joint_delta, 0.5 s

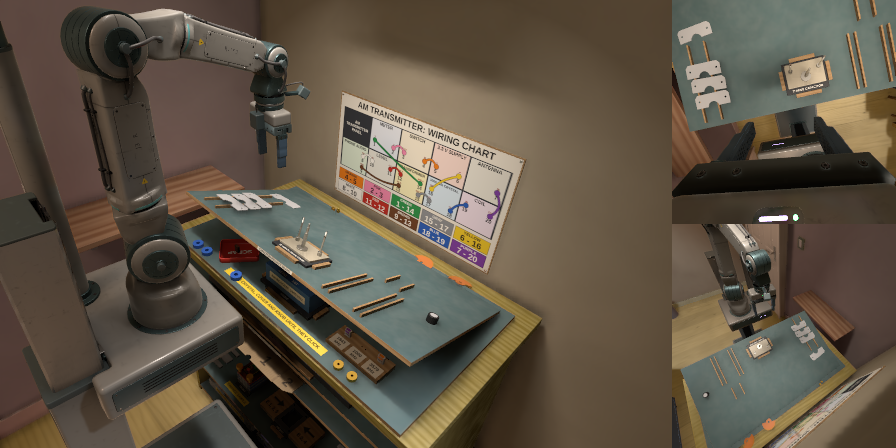R joints 18 -7 28 115 2 71 15, 392 71 1227, 1 -2 -100, -10 -99 2, 80. Torso joints 595. Base. Camera -188 -739 1700, 59 58 -56, 73 -68 7

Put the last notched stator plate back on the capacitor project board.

R505450450507533542362500 B500500500
